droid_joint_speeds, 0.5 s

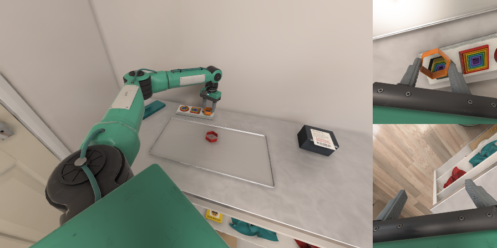R joints 146 80 -124 117 -72 105 -144, 430 -444 265, 0 0 -100, 0 100 0, 110. L joints 90 56 -93 73 91 -87 24, 671 484 74, -1 -1 -100, -12 99 0, 51. Torso joints 548. Base. Head 48 41. Camera 111 63 548, 51 56 -65, 74 -67 0

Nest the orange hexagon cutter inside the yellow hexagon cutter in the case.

[0.00, 0.00, 0.00, 0.00, 0.00, 0.00, 0.00, 0.00, -0.05, -0.10, 0.02, -0.28, 0.00, 0.03, -0.31, 0.56, 0.000, 0.000, 0.000, 0.000, 0.00, 0.00]
